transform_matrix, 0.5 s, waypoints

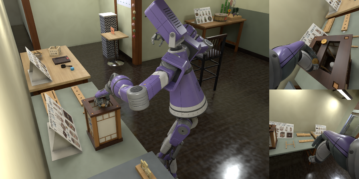R 288 -402 490, 17 38 -91, 95 19 26, 38, tips 15 20 124, 23 73 126, 6 73 125, -10 40 66. L 380 321 311, 0 0 -100, -98 -20 -1, 20, tips 15 -29 124, 24 -64 125, 6 -65 125, -10 -40 62. Base. Camera -284 1276 1095, 36 -78 -51, -91 -41 -2
right matrix: -0.277 0.946 0.171 0.288 0.902 0.195 0.385 -0.402 0.331 0.261 -0.907 0.490; gripper: 0.038; thumb: 0.015 0.020 0.124; index: 0.023 0.073 0.126; middle: 0.006 0.073 0.125; ring: -0.010 0.040 0.066
left matrix: 0.201 -0.980 0.005 0.380 -0.980 -0.201 0.005 0.321 -0.004 -0.005 -1.000 0.311; gripper: 0.020; thumb: 0.015 -0.029 0.124; index: 0.024 -0.064 0.125; middle: 0.006 -0.065 0.125; ring: -0.010 -0.040 0.062
base: 0.000 0.000 0.000

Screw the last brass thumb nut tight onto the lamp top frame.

right matrix: -0.277 0.946 0.171 0.288 0.902 0.195 0.385 -0.402 0.331 0.260 -0.907 0.490; thumb: 0.014 0.020 0.125
left matrix: -0.149 -0.989 0.002 0.380 -0.989 0.149 -0.003 0.322 0.003 -0.003 -1.000 0.310; gripper: 0.004; thumb: 0.015 -0.046 0.119; index: 0.023 -0.056 0.123; middle: 0.006 -0.057 0.122; ring: -0.010 -0.041 0.058
